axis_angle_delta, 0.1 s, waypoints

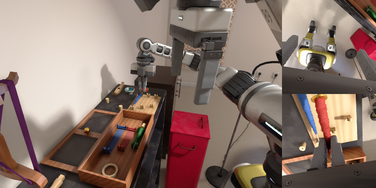R 353 -485 108, 6 11 -99, -90 43 0, 9. L 341 -22 346, 0 0 -100, 0 -100 0, 110. Base. Camera 464 246 469, -12 -88 -47, -99 14 0

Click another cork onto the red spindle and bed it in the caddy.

right position: 0.6 0.1 0.9; rotation: 0.90 -0.44 -0.01 5.1; gripper: 0.0
left position: 0.0 0.0 0.0
base: 0.0 0.0 0.0
